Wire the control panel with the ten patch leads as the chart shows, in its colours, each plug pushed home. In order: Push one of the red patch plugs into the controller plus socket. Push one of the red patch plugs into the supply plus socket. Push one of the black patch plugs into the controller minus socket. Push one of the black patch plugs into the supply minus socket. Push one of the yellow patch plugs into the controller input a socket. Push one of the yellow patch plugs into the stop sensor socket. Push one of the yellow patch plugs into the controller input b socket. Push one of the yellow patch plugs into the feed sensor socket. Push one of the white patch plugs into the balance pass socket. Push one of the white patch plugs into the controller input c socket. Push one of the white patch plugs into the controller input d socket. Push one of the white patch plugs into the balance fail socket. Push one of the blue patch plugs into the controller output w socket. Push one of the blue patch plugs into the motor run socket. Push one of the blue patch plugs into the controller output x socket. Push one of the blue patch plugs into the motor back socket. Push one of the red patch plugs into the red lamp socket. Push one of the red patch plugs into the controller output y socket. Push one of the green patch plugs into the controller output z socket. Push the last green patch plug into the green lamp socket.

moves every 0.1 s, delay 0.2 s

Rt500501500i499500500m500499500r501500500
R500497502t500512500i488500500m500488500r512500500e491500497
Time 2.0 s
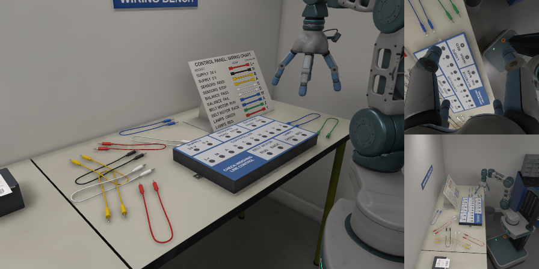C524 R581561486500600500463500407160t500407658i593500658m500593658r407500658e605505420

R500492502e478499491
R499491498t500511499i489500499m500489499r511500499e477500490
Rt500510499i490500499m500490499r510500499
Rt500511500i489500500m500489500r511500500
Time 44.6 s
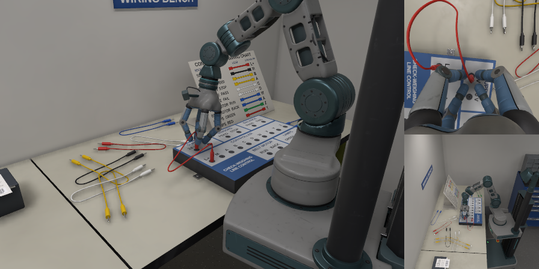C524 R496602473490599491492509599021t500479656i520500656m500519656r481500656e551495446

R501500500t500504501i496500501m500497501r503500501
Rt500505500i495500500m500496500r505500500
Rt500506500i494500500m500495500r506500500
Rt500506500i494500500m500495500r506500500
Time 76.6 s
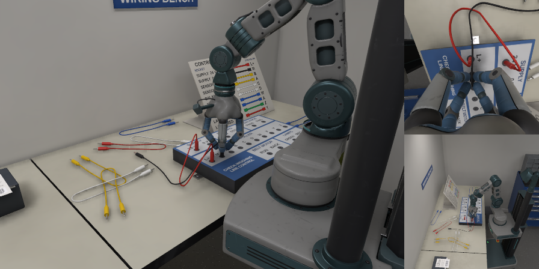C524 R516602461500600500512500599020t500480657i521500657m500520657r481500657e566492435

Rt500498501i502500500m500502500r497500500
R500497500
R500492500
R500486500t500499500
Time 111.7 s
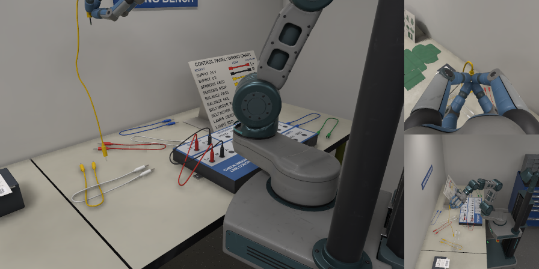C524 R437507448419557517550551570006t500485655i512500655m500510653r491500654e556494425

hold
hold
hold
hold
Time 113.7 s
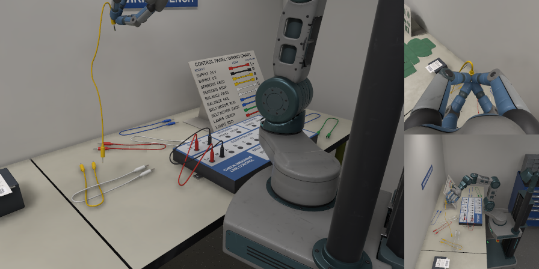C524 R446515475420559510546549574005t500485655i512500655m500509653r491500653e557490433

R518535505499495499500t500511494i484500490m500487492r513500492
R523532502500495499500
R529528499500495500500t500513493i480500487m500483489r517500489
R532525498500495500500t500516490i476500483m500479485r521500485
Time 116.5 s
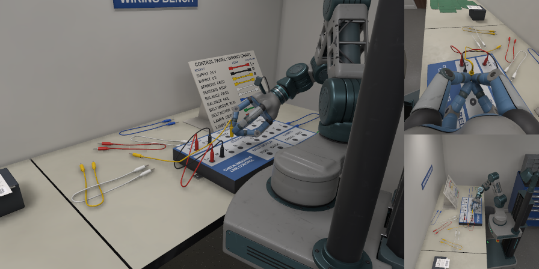C524 R528597471423557470504551586005t500485655i512500655m500509653r492500653e591503462

R499508500t500519488i472500479m500476482r524500482
R499504501t500514492i479500486m500483489r517500489
R500501500t500509495i486500492m500490494r510500494
hold
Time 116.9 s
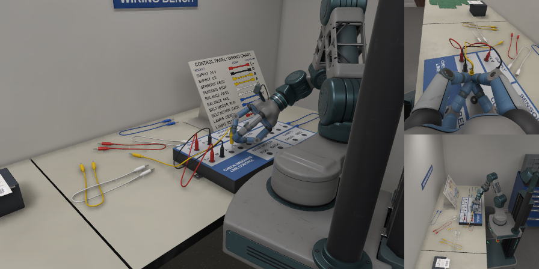C524 R527601471423557470504550586005t500485655i512500655m500509653r492500653e590505465

hold
hold
R499504499
R498508499
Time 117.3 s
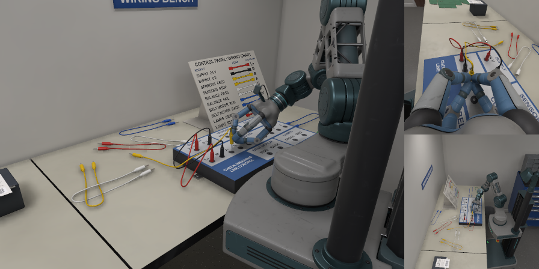C524 R528601471424557470504550586006t500485655i512500655m500510653r491500654e590505464

R499509499
R500508500
hold
hold
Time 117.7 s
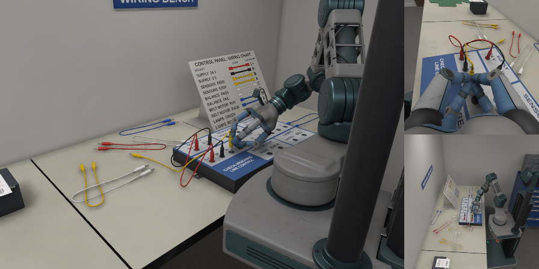C524 R527605471424557470504550586006t500485655i512500655m500510653r491500654e590507467

R499500500
hold
hold
hold
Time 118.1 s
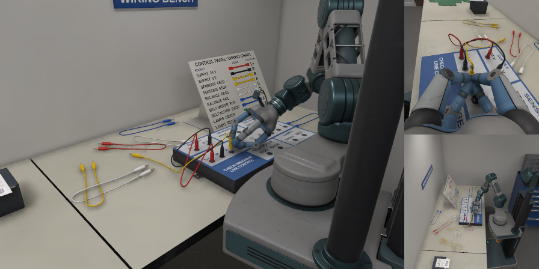C524 R527605471424557470504550586006t500485655i512500655m500510653r491500654e590508467

R502501500501500499500
R504503500502500497500
R504504500502500496500
R502505500502500495500t500512493i481500488m500484490r515500490
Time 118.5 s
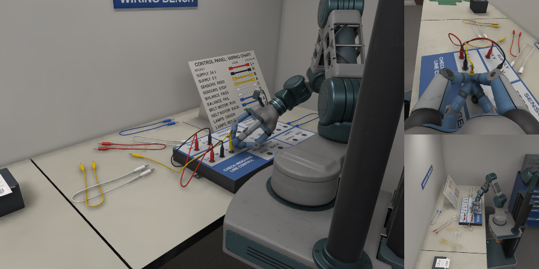C524 R528606471425559471505549587006t500485655i512500655m500510653r491500654e590507466

R500506500501501495500t500515492i477500485m500481487r519500487
R499505500501501495500t500518490i474500482m500477484r522500484e496497493
R500503500t500520488i470500478m500474481r526500481
Rt500522485i467500474m500471477r529500477
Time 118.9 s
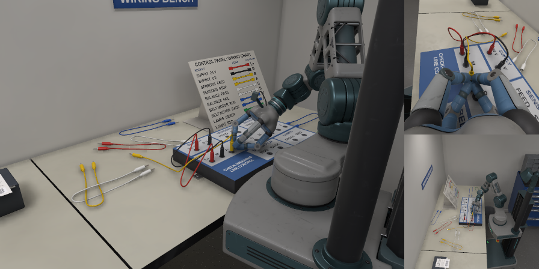C524 R528607471428564473509547588005t500485655i512500655m500509653r491500653e589505464

Rt500524484i466500472m500470475r530500475
hold
Rm500470476r529500476
R500501500
R500499500
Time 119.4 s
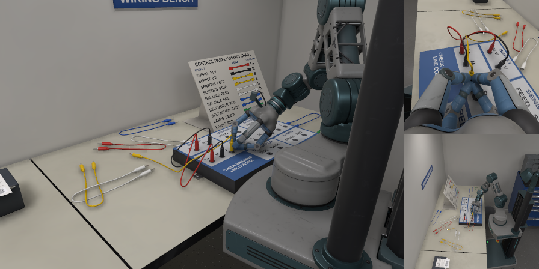C524 R528607471428564473509547588005t500485655i512500655m500509653r492500653e589505463

R500498500
R500497500t500522486i468500475m500472479r527500479
R500498500t500517490i475500483m500479486r520500486
Rt500511494i483500489m500487492r513500492
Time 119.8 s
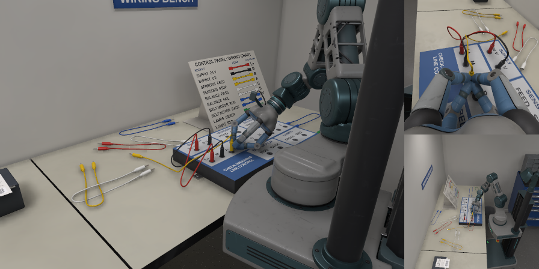C524 R528607471429565473510547588005t500485655i512500655m500509653r492500653e588504463

Rt500513493i480500487m500483490r516500490
Rt500511494i483500490m500487492r512500492
Rt500515491i478500485m500481487r518500487
R500501500t500518490i474500482m500477484r522500484
R501503500t500520488i470500478m500474481r525500481
R501504500t500515491i477500484m500480487r519500487
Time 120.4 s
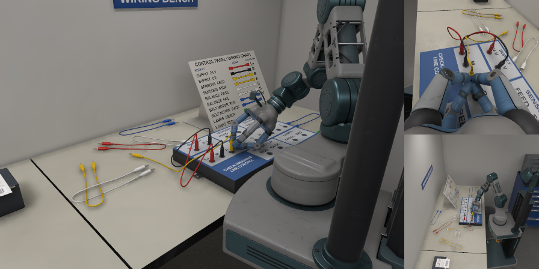C524 R528607471429565473509547588006t500485655i512500655m500510653r492500653e588504463

R501503500t500514492i478500485m500482488r517500488
R500502500t500516491i475500483m500479486r520500486
R500501500t500517490i474500482m500478485r521500485
Rt500512493i481500488m500485490r515500490
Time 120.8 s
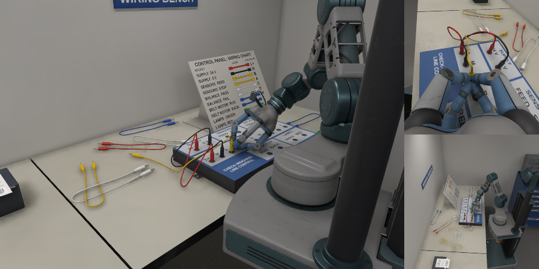C524 R528607471429565473509547588005t500485655i512500655m500509653r492500653e588505463

R500500500500500499500t500501499i498500497m500501499r498500499
R500498500t500493502i510500502m500512504r486500504
R499495499501500497500t500491502i512500502m500513504r486500504
R496490497505500485500t500490503i513500504e483476463
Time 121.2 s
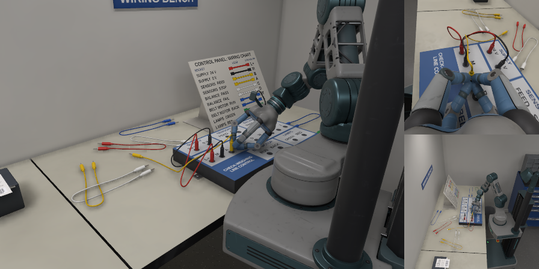C524 R528607471429565473510547588010t500484655i514500655m500513654r488500654e588504463

R492488495510499471500t500495502i508500502e473467438
R490489494514499465500t500499501i502500501e475472433
R490490496515500464500t500502499i498500499m500500501e480482449
R491492497514501464500t500507497i490500496m500491497r508500497e478490471
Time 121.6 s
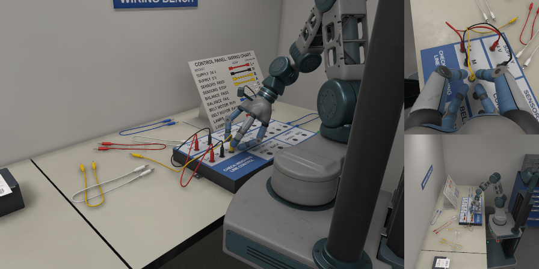C524 R526603469456588482522529593029t500475658i525500658m500523657r477500657e579493442

R491493497513501466500t500506499i495500500m500495500r504500500e473496491
R493496498509500478500i496500500m500495500
R497498499504500491500t500502501i499500501m500498501r502500501
Rt500504501i496500501m500496501r503500501
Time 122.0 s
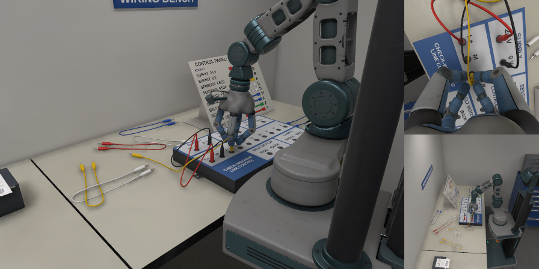C524 R524601469498600499530501596017t500481657i519500657m500517657r481500657e571491435

Rm500495500r504500500
Rt500505500i496500500m500495500r504500500
Rt500506500i495500500m500494500r505500500
Rt500506500i495500500m500495500
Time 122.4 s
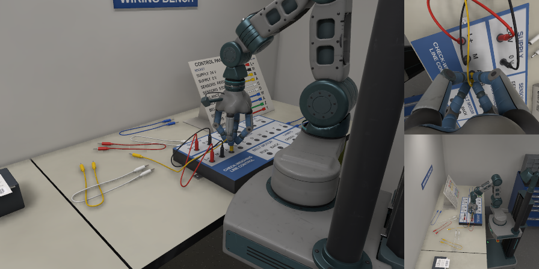C524 R524601469500600500530500595009t500485658i516500658m500513658r485500657e570491435

Rt500500499i495500500m500500499r504500500
Ri500500499r505500500
Rr506500500
Rt500507497i490500495m500490495r508500495
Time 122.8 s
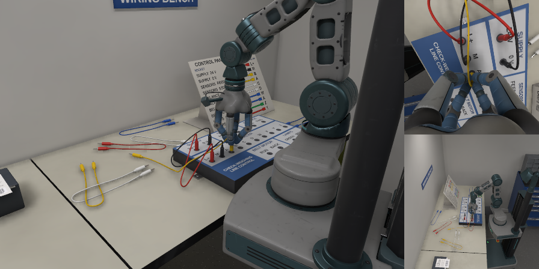C524 R524601469500600500530500596007t500487658i513500658m500513658r488500658e570491435

R500501500
R500503500
R500505500
R500508499
